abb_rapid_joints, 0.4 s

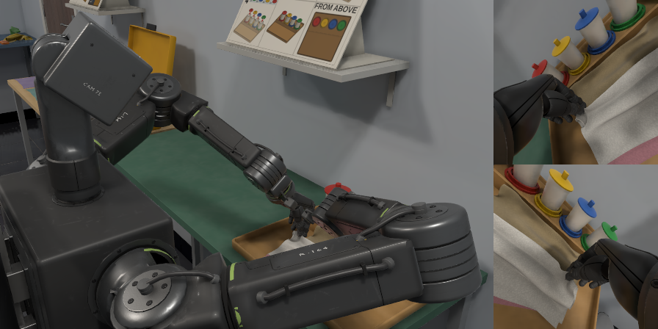R joints 109 35 -119 111 58 -60 89, 545 -103 58, 0 1 -100, 100 0 0, 0, tips 15 36 106, 19 45 106, 7 43 107, -11 38 102, -24 40 91. L joints 110 30 -120 109 60 -61 91, 548 82 57, 0 0 -100, -100 0 0, 0, tips 14 -39 105, 21 -44 106, 4 -41 107, -10 -36 101, -23 -39 91. Torso joints 607. Base. Camera -92 -607 645, 53 74 -41, 81 -58 0
T_ROB_R: MoveAbsJ [109.2,34.6,-119.5,111.0,58.1,-60.3,89.0], vmax, fine, tool0;
T_ROB_R: g_MoveTo 0.0;
T_ROB_R: Set_thumb [15.4,35.6,105.6];
T_ROB_R: Set_index [18.5,45.1,106.4];
T_ROB_R: Set_middle [6.8,42.7,107.1];
T_ROB_R: Set_ring [-10.6,38.2,102.4];
T_ROB_R: Set_little [-23.6,39.7,91.3];
T_ROB_L: MoveAbsJ [109.6,29.9,-119.8,108.6,59.6,-60.8,91.0], vmax, fine, tool0;
T_ROB_L: g_MoveTo 0.0;
T_ROB_L: Set_thumb [13.6,-38.7,104.9];
T_ROB_L: Set_index [21.5,-44.1,106.2];
T_ROB_L: Set_middle [4.1,-41.5,106.9];
T_ROB_L: Set_ring [-9.7,-36.4,100.9];
T_ROB_L: Set_little [-22.7,-39.4,91.3];
Set_torso [607.2];
Set_base [0.0,0.0,0.0];

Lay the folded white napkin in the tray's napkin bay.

T_ROB_R: MoveAbsJ [109.5,33.6,-120.4,109.4,58.5,-59.1,88.8], vmax, fine, tool0;
T_ROB_R: Set_thumb [16.3,64.9,93.3];
T_ROB_R: Set_index [16.3,29.3,99.8];
T_ROB_R: Set_middle [4.5,32.7,101.6];
T_ROB_R: Set_ring [-10.5,37.6,102.3];
T_ROB_R: Set_little [-23.5,39.7,91.3];
T_ROB_L: MoveAbsJ [109.0,29.6,-119.9,107.4,59.5,-60.3,90.5], vmax, fine, tool0;
T_ROB_L: Set_thumb [15.5,-64.0,93.3];
T_ROB_L: Set_index [15.7,-28.0,99.7];
T_ROB_L: Set_middle [3.9,-31.1,102.0];
T_ROB_L: Set_ring [-9.6,-36.2,100.8];
T_ROB_L: Set_little [-22.6,-39.4,91.3];
